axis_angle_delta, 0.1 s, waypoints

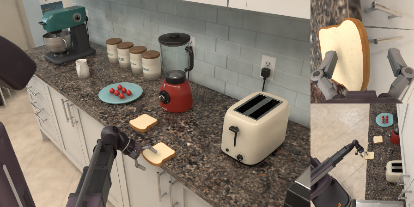R 179 672 1, 74 1 -67, -57 -52 -64, 69. Camera 311 -217 783, -9 86 -50, 100 7 -6

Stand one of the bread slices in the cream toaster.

position: 1.1 1.0 0.0; rotation: -0.55 -0.03 0.83 0.2; gripper: 6.9
